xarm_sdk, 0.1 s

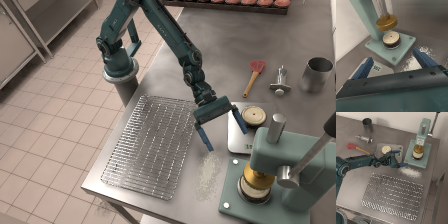R 561 -300 108, 63 -63 -45, -71 -70 0, 110. Camera 611 -684 736, -33 54 -78, 93 34 -15
arm.set_servo_cartesian([560.6, -300.2, 107.5, -179.9, -63.0, -45.3])
arm.set_gripper_position(850)

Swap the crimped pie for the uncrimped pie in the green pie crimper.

finish()
